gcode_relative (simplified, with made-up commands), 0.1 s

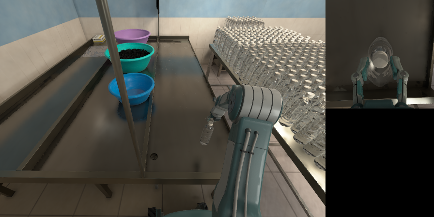R 589 -210 248, 31 -3 -95, -11 -99 0, 34. Base. Head -5 42. Camera 25 147 880, 74 -6 -67, -8 -100 0

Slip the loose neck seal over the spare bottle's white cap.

G91 G1 X0.0 Y0.0 Z0.0 A0.0 B0.0 C0.0 S24.0
